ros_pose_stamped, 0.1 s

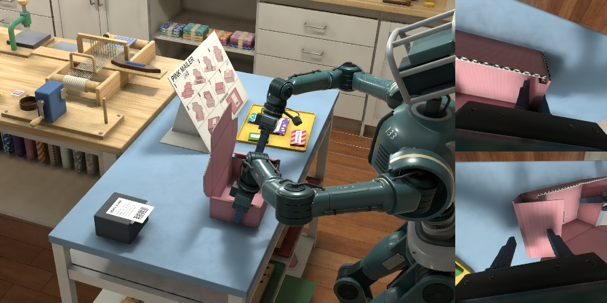R 502 -128 95, 19 40 -89, -5 92 40, 63. L 505 131 23, 23 -1 -97, 2 100 -1, 9. Base. Camera 195 1510 1199, 20 -81 -56, -97 -26 3
right_pose: {position: {x: 0.5017, y: -0.1282, z: 0.0952}, orientation: {x: -0.006, y: 0.973, z: 0.206, w: 0.101}}
right_gripper: {position: 0.0635}
left_pose: {position: {x: 0.5048, y: 0.1306, z: 0.0233}, orientation: {x: 0.011, y: 0.993, z: -0.004, w: 0.114}}
left_gripper: {position: 0.0093}
base: {forward: 0.0000, left: 0.0000, turn_left: 0.000}

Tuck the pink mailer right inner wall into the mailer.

right_pose: {position: {x: 0.5025, y: -0.1215, z: 0.0909}, orientation: {x: -0.007, y: 0.974, z: 0.202, w: 0.101}}
right_gripper: {position: 0.0636}
left_pose: {position: {x: 0.5049, y: 0.1306, z: 0.0144}, orientation: {x: 0.010, y: 0.994, z: -0.007, w: 0.108}}
left_gripper: {position: 0.0075}
base: {forward: 0.0000, left: 0.0001, turn_left: 0.000}
